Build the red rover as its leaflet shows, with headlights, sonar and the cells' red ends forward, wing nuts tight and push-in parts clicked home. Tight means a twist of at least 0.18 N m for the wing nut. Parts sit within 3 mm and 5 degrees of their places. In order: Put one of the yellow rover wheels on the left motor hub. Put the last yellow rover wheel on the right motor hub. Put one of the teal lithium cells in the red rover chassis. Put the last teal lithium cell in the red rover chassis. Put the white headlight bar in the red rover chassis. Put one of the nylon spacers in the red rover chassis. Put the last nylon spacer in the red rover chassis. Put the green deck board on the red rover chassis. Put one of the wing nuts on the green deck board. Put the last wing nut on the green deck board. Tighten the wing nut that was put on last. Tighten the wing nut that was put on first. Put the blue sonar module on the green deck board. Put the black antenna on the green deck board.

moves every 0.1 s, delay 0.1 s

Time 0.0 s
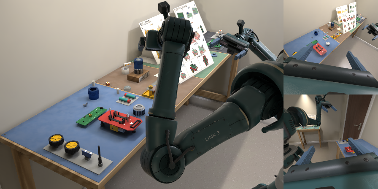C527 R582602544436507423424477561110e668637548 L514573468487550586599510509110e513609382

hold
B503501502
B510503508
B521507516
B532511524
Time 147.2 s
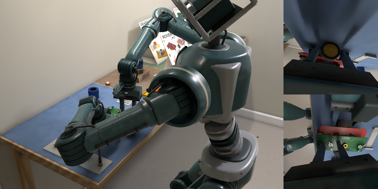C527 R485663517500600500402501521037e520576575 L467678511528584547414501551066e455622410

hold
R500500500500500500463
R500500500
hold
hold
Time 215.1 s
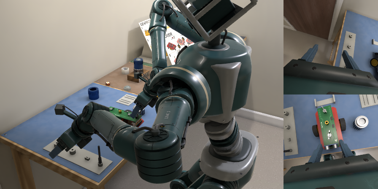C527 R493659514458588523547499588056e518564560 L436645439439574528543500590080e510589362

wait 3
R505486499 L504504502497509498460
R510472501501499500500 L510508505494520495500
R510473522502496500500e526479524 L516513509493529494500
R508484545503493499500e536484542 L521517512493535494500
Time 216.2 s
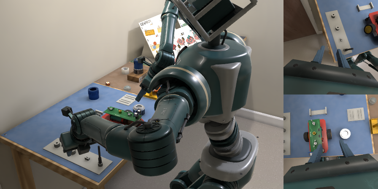C527 R497649536456587522538495593056e536556582 L447655446474584547589502545040e506586363

R503503561502493501500e563528552 L525524516503537499500
R502504561502493502500e570547553 L522522515504532499500
R503505562502492504500e577559544 L517520514504523499500
R502505561502492505500e577559529 L512517512503515500500
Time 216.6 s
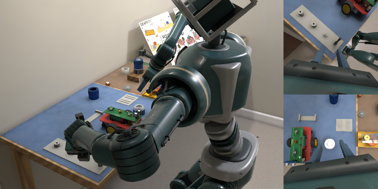C527 R497650560453586519528494596056e562567604 L457664453504582557600500494040e497591365

R501505557501492507500e571553514 L506510507
R501505551500491508500e561540502 L502504502500502500500
R500502538499491511500e551529496
R499500524498492512500e539523494
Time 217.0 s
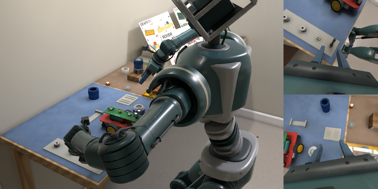C527 R497653584443581513516496599056e591588612 L460669456511581558598500481040e493594367

R499500512498495508500
hold
R499499500500500501500
hold
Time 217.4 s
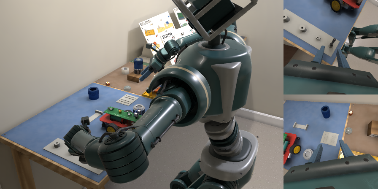C527 R496653591434574506509500600056e602595611 L460669456511581558598500481040e492594367

R500500500
hold
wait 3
L501506505
L503511511
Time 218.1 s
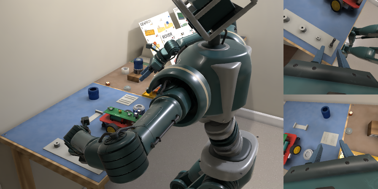C527 R496653590433574506509500600056e602595611 L460669456511581558598500481040e492594367

L504515514
L504516514
L503515511500500501500
L503512508
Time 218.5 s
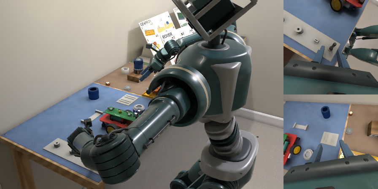C527 R496653590433574506509500600056e602595611 L461674461512581558598500481040e487597369

L501506505
hold
L500500500
hold
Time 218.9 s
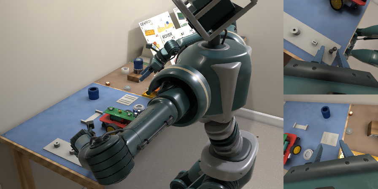C527 R496653590433574506509500600056e602595611 L462677463511581558598501481040e485599371

hold
hold
hold
hold
L500500500500500500460
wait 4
